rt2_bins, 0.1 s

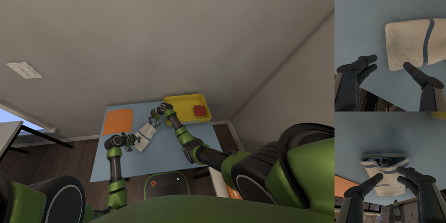R 555 48 847, -25 28 -93, -69 -72 -3, 30, tips 0 -24 146, 12 23 147, -12 23 147. L 395 199 854, 2 -3 -100, 59 -81 3, 57, tips 0 38 146, 12 -36 147, -12 -36 147. Base. Head -8 56. Camera 107 -9 1698, 55 -8 -83, -14 -99 0

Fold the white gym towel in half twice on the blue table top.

0 119 130 126 119 112 124 158 128 128 128 128 128 128 128 128 128 126 124 124 124 124 124 156 128 127 128 128 128 128 128 128 128 128 128 128 128 128
